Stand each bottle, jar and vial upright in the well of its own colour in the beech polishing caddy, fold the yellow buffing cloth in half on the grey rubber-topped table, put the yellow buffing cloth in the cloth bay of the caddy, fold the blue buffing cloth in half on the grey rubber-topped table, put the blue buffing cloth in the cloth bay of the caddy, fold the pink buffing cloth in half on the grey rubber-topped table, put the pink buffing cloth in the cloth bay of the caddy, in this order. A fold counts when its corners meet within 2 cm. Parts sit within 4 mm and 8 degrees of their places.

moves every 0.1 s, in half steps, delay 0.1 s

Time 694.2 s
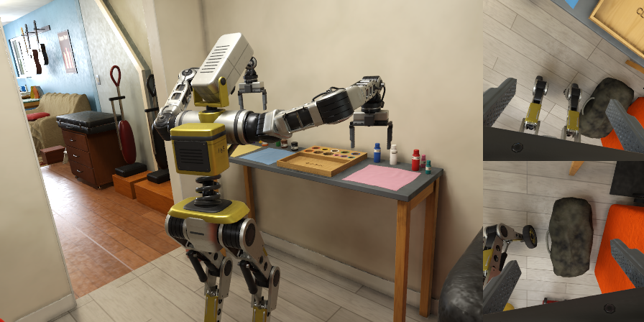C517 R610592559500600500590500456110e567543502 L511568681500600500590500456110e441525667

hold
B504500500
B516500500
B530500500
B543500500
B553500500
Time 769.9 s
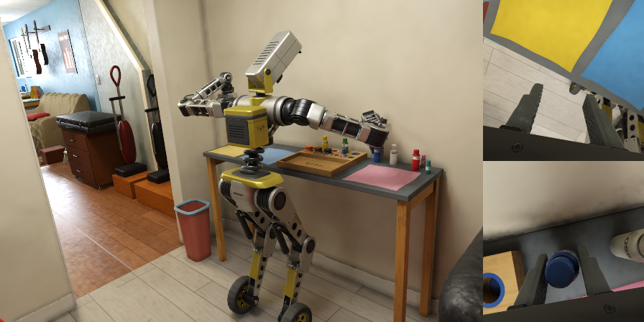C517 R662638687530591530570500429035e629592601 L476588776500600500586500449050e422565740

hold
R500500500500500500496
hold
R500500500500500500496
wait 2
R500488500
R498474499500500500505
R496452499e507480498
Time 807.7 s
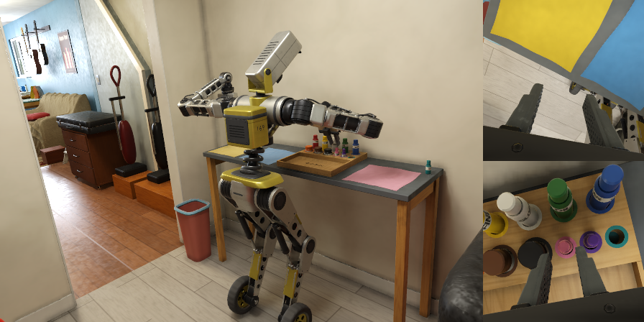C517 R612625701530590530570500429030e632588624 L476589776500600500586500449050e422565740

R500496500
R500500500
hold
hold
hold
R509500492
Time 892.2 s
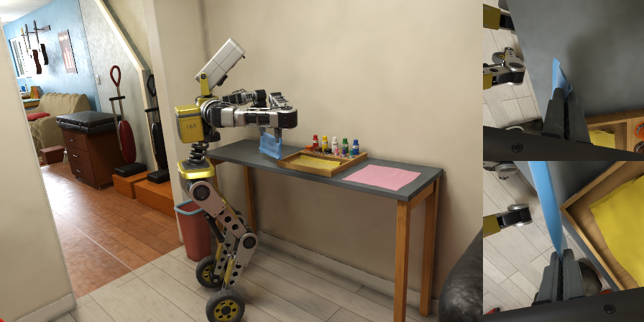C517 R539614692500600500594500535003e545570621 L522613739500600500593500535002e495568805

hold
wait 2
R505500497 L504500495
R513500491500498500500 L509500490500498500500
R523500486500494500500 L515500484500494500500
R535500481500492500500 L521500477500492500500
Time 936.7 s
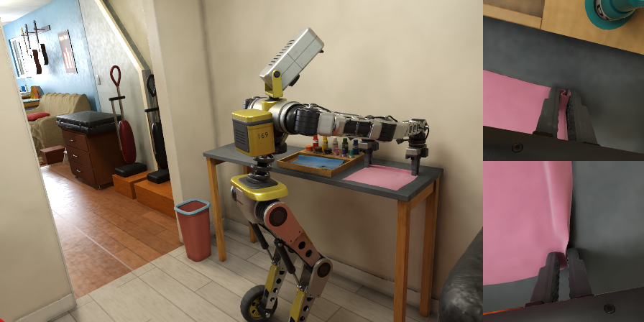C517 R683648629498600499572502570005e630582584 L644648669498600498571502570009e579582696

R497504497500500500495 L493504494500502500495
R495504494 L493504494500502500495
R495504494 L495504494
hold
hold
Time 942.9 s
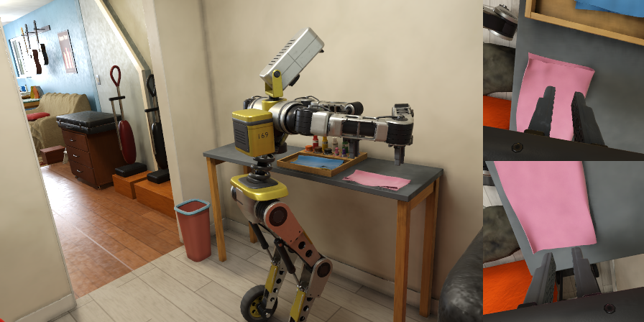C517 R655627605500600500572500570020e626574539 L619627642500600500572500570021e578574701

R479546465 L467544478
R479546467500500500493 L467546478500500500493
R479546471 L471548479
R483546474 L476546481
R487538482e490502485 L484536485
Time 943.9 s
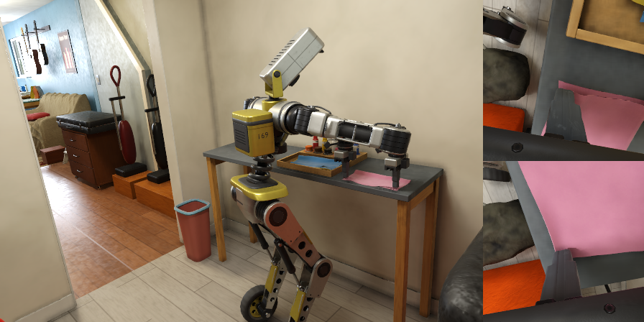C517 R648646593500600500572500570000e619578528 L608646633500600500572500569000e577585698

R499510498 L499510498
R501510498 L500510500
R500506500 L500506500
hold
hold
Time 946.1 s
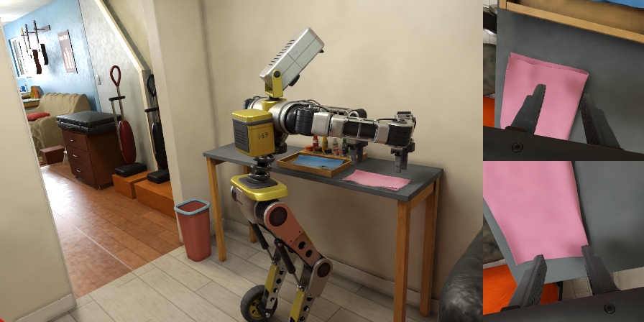C517 R659635609497600498572503570044e628577546 L624635645497600498572503569043e577578701

R514532515498500501500e507504525 L512534510
R516544515497500503500 L513546514499500502500
R511540512 L508542509
R503534503 L503532503
R500524500 L501522498
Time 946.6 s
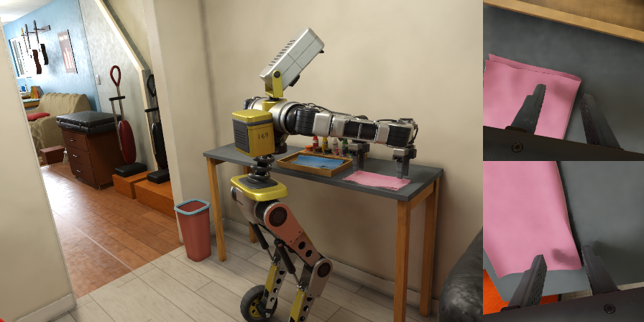C517 R662644612496600496572506570044e630580552 L626644648496600497572505569043e577582700

R500516500 L500514500
R500512500 L500512500
R500510500 L500510500
L498506499
hold
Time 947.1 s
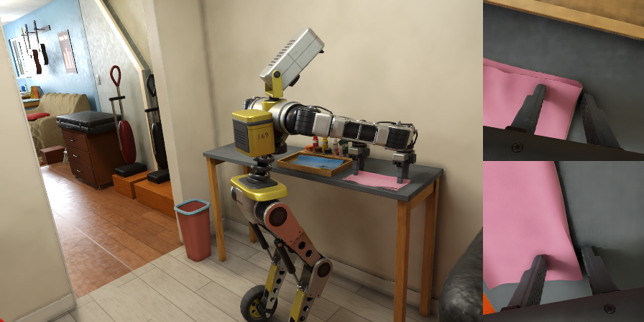C517 R662648612496600496572505570044e629582552 L626648648496600497572505569043e577584699

L500502500
hold
R500502500500500500495 L500502500499500502496
L498502499
R497502497500500500493 L497502497500500500491
L495502496
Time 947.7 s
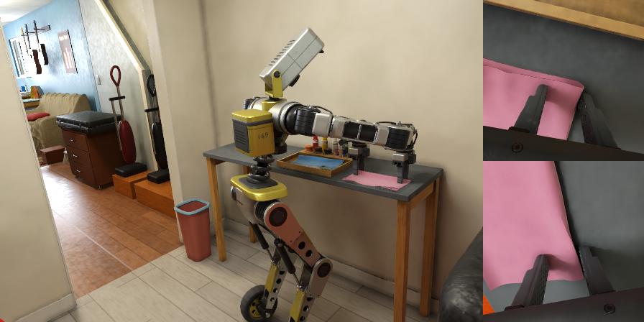C517 R662648612496600497572505570035e629582552 L626648648496600497572505569035e577584699

R495502494499500502492 L495502496500500500492
R495502494 L495502494
R495502496500500500497 L497502495500500500496
R495502496 L495502494
R497502495500500500494 L495502496500500500495
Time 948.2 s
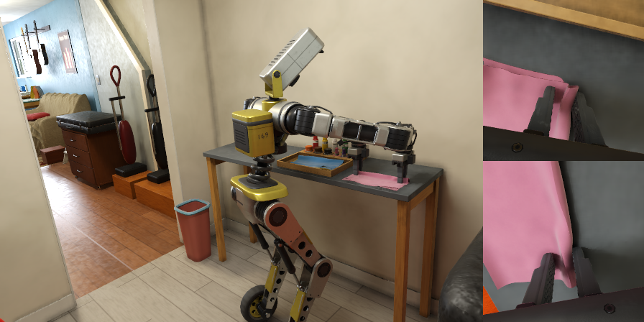C517 R661648611496600496572505570023e629582551 L625648647496600497572505569022e577584699

R495502494 L495502494
R497502495500500500495 L495504494499500502495
R495502494 L493502494
R497502495500500500495 L495502494498500499495
R495502494 L495504494
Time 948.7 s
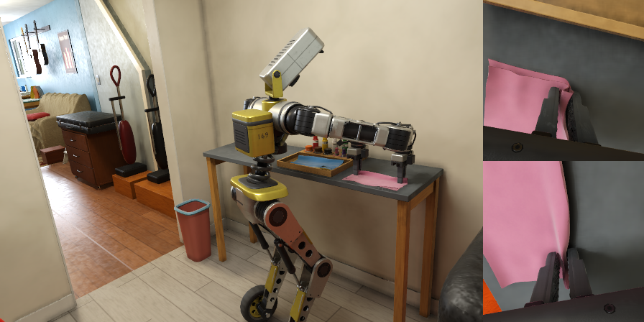C517 R660648610496600496571505570005e628582549 L624648645496600496572505569006e577584699

R495504494500500500495 L495504496500500500495
R495504494 L493504494
R495504494 L492504493
R495504494 L493504494499500502500
hold
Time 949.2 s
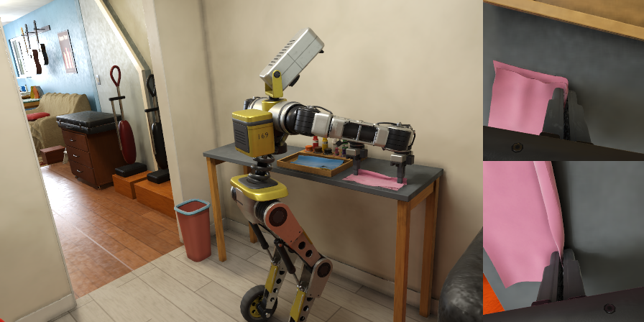C517 R659648609497600497571505570003e628582548 L623648645497600497572505569003e577585699

L497504497
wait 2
R497496495 L497498497
R497490495 L495490496
R499476498 L497476497
R499464498 L497464497
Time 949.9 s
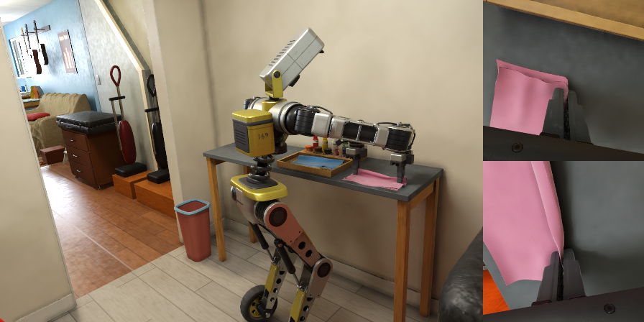C517 R658647609496600496571505570003e628582547 L622646644496600496572505569003e577584699

R495456494 L495458496
R492452491 L493452494
R491452489 L490452491
R489452488 L487452488
R487452488 L485452487
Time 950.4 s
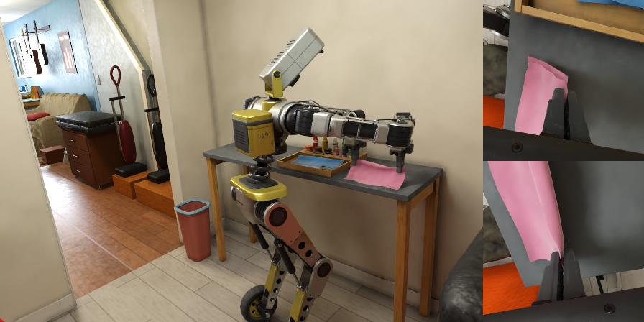C517 R656634607497600497571505570003e627577544 L620634642496600496572505570003e577579701

R484452489 L487452488
R486452492 L486454492e502488499
R488452497 L488452499e501482502
R491452504e502476501 L489452503e501480504
R492452506 L492452506e498480508
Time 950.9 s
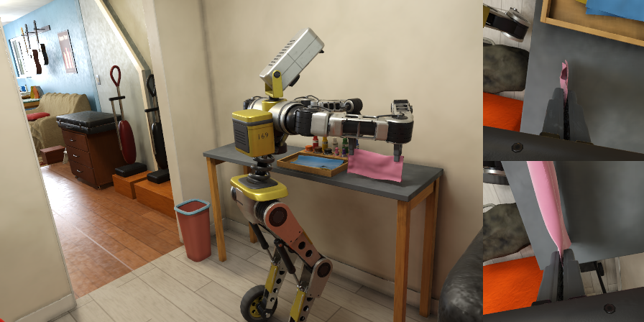C517 R653620605497600497571505570003e627572540 L617620640496600496572505569003e578573701

R491456508 L491456508e497474510
R494464507 L493462508e498476508
R494474505 L496472505e499490502
R497482503 L498484501e500496500
L498494501e499494502
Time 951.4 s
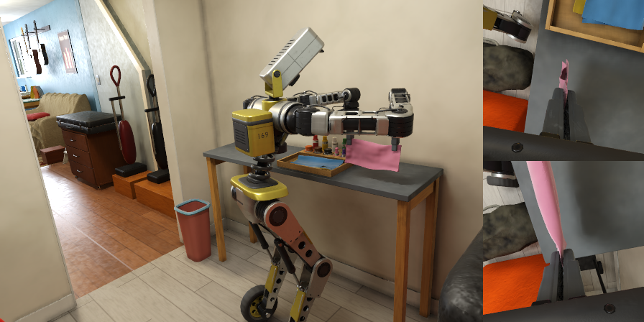C517 R651610606496600496571505570003e628567542 L615610642496600496572505570003e578568703

R500498500 Le499494502
L500500500
hold
hold
hold
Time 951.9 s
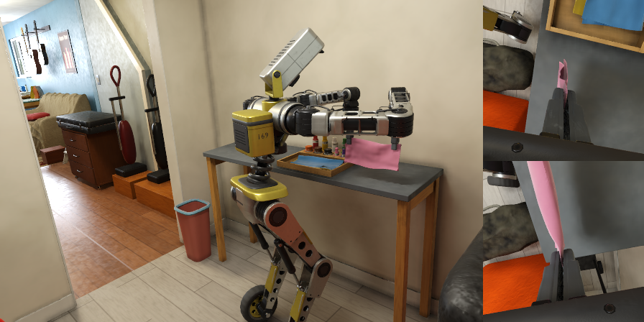C517 R651610606496600496571505570003e628567542 L615610642496600496572505570003e577567703

hold
hold
hold
hold
hold
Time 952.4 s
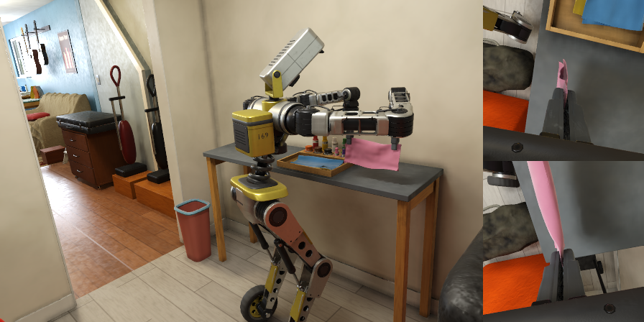C517 R651610606496600496571505570003e628567542 L615610642496600496572505570003e577567703

hold
B500500503
B500500513
B500500529
R501500502 L499500502 B500500545
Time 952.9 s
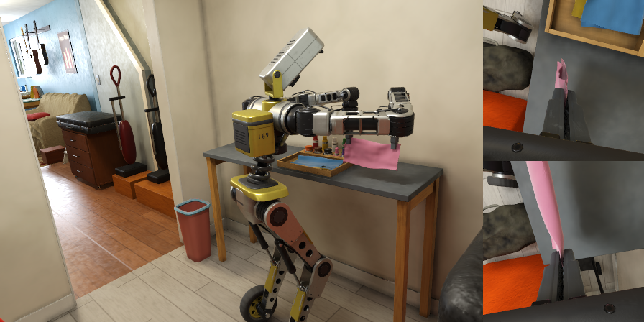C517 R651610610496600496570505572003e629567543 L614610644496600496570505571003e576567704

R501500504 L499500504 B500500557
B500500564
B500500566
B500500563
B500500556
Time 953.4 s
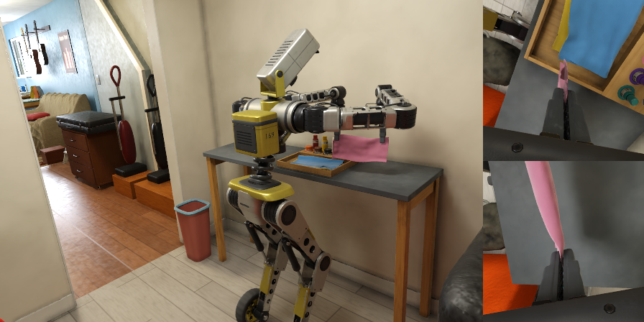C517 R649610640497600495551505586003e642567568 L605610665497600495552505585003e555567713

B500500544
B500500529
R501500498 L501500498 B500500513
R501500496
hold
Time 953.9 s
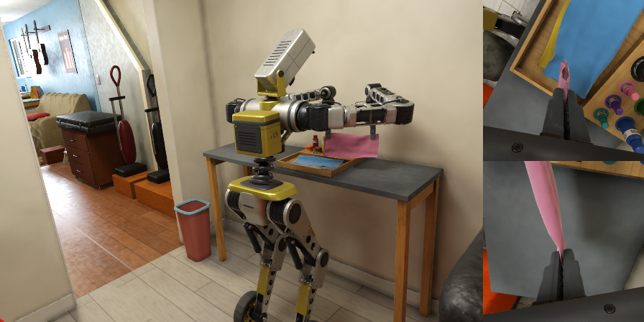C517 R645610655498600495541505591003e647567586 L598610674498600495541505591003e541567717

hold
L500500500
hold
hold
hold
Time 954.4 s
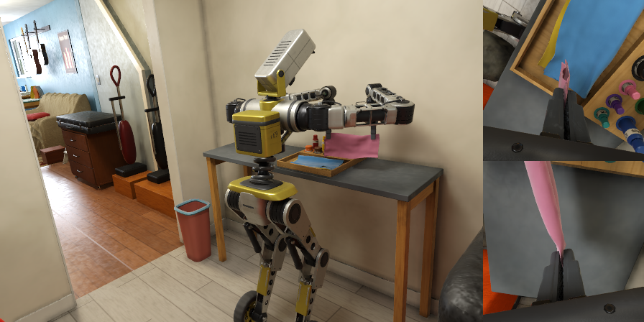C517 R645610654498600495541505591003e647567585 L598610674498600495541505591003e541567717

hold
R494500500500502500500 L495500503500502500500
R485502502 L488502507
R474504503500504500500 L478504512500504500500
R462504503500508500500 L468506518500508500500
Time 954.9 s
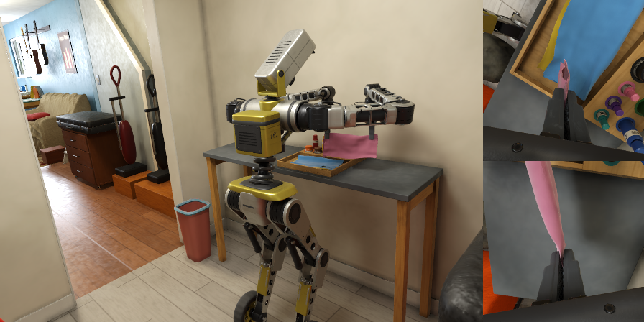C517 R643610654498600495542505591003e647567586 L597610675498600495542505590003e540567718

R449506504500512500500 L456506523499512502500
R438508505500514500500 L448508527499514502500
R429510506500514500500 L443508529500514500500
R425510507499514502500 L439510530500516500500
R423510507499516502500 L437510531499516502500
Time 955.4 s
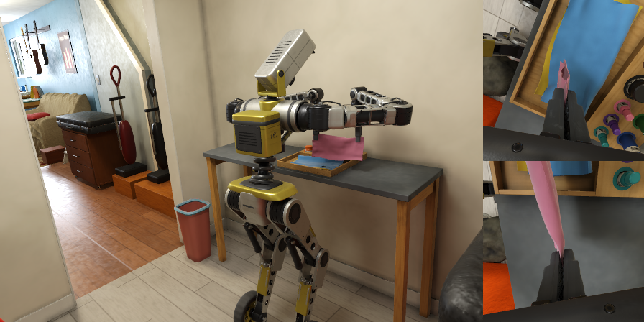C517 R626612656498600496553505585003e647569589 L583612682498600496553505584003e529569726

R423510507500516500500 L439510532499516502500
R423510507500516500500 L439510532499516502500
R424508509499516502500e494500542 L439510530500516500500
R427508508499516502500 L443508529500516500500
R431508507500516500500 L448508527501514502500
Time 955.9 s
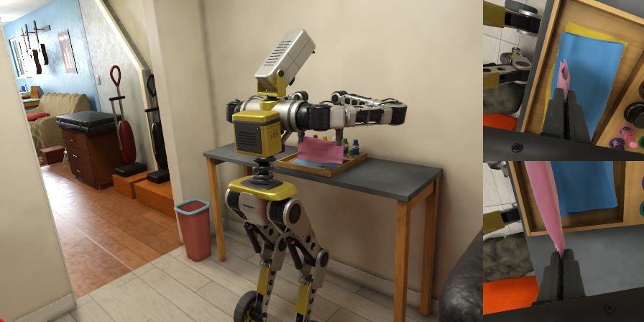C517 R605615658497600496565505576003e646571599 L566615690497600496566505575003e511572733

R444508507500512500500 L458508521501512502500
R457506504500510500500 L466506517500510500500
R470504504 L478504512500508500500
R480502503500504500500 L486502506
L493500502
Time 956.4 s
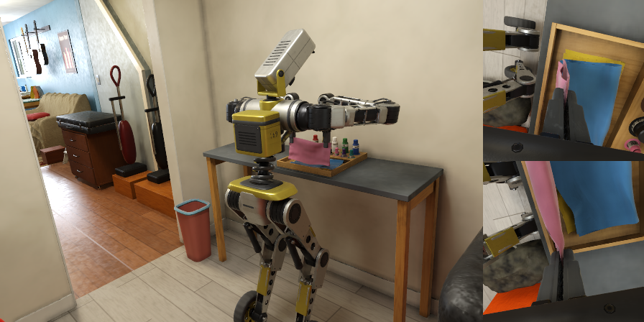C517 R592616660497600496572505569003e643572609 L557617695496600497573505569003e499572735

R498500499
hold
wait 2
R500500500500502500500 L499500502500502500500
hold
R502500501500500500500 L502500501500500500500
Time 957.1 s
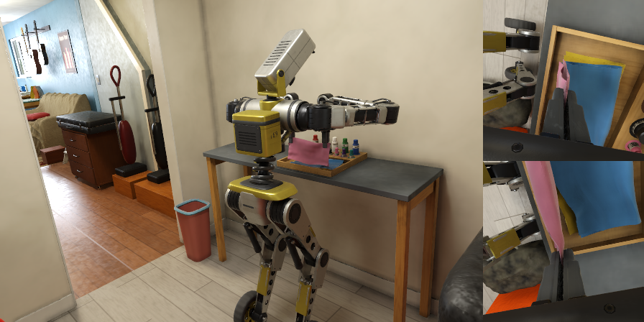C517 R592617659496600497573505569003e643572610 L556616696496600497573505568003e498572736

R505502504500498500500 L505504504500496500500
R508506509500496500500 L508508509500496500500
R511514512 L509514511
R513520512498498501500 L513520512498498501500
R513524512497500503500 L514524515
